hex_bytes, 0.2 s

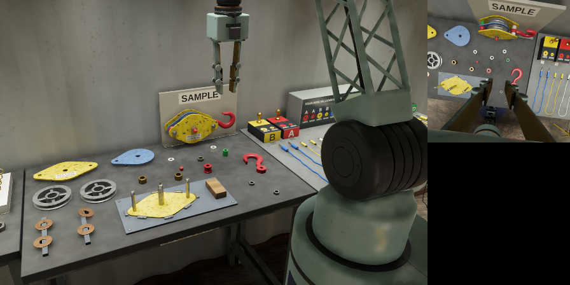R 48 360 1192, 0 100 0, 91 0 42, 38. Camera 694, 0 44 90, 100 -1 0

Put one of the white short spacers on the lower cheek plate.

7FF801840800800800C81
